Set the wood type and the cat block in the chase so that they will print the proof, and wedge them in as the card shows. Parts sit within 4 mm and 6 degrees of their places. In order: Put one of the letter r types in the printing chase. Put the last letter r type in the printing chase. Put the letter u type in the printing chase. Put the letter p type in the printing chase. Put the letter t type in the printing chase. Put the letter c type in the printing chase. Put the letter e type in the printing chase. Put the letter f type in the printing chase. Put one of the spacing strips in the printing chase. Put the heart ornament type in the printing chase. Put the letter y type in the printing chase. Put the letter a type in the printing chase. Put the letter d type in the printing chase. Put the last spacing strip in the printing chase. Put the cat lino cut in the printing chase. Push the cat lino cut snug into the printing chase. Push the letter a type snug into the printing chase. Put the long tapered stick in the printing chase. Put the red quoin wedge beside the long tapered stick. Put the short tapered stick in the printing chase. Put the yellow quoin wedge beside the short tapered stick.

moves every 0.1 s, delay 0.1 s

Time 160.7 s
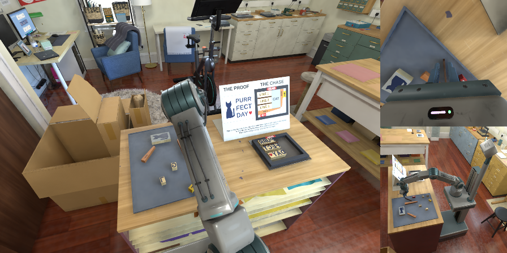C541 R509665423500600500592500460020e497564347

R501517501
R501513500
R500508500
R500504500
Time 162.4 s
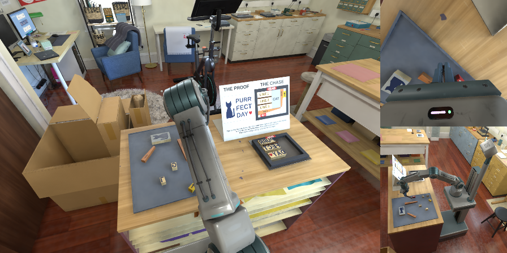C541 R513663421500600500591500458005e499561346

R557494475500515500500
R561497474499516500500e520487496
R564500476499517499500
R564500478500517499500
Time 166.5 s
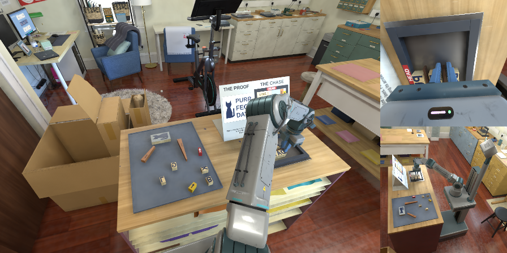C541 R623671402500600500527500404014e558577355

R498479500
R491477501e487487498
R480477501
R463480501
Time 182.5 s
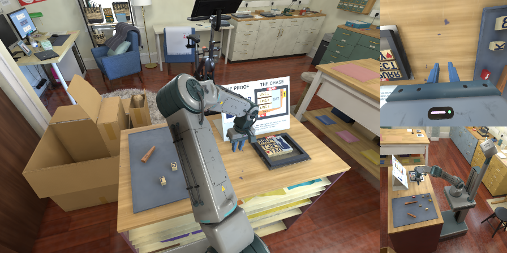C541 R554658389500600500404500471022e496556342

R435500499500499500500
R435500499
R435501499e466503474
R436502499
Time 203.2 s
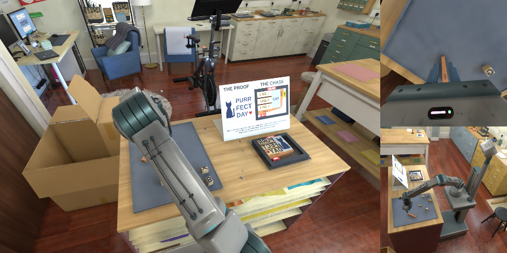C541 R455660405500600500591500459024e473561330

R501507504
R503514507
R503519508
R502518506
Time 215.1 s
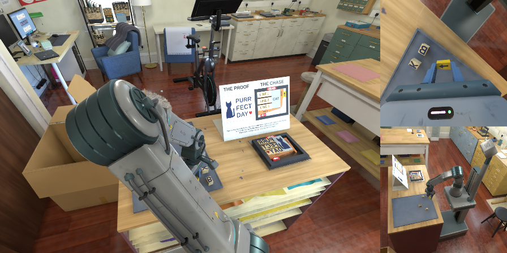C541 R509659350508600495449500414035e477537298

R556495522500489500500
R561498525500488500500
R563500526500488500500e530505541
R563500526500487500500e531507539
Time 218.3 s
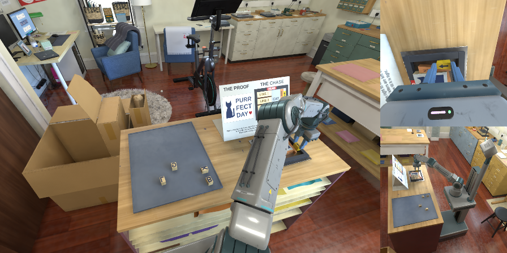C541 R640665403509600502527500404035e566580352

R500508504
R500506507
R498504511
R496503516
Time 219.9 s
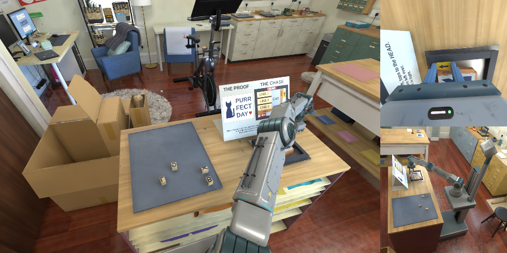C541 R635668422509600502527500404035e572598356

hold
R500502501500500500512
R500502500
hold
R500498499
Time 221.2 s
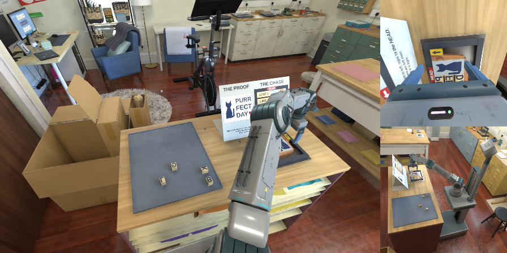C541 R629659415506600502527500404104e560579355

R475472471498500504500
R482481481
R491491491
hold
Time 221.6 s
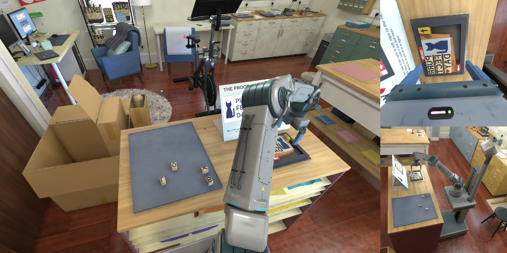C541 R616645401500600501527501404110e550562349

hold
R501500500
hold
hold
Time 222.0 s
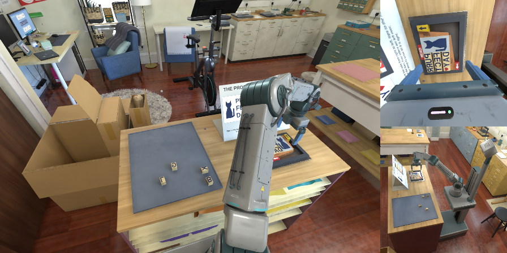C541 R616645401500600500527500404110e549561349

hold
hold
hold
hold
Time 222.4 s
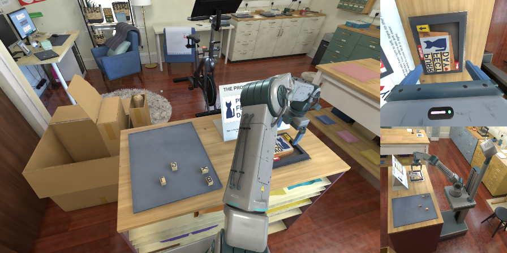C541 R616645401500600500527500404110e549561349

hold
hold
hold
hold
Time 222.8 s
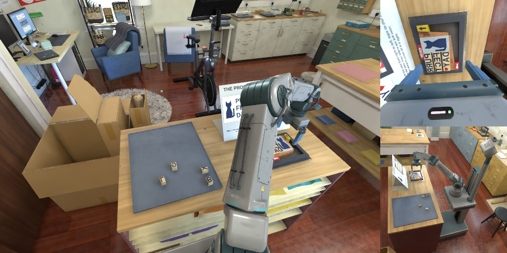C541 R616645401500600500527500404110e549561349

done
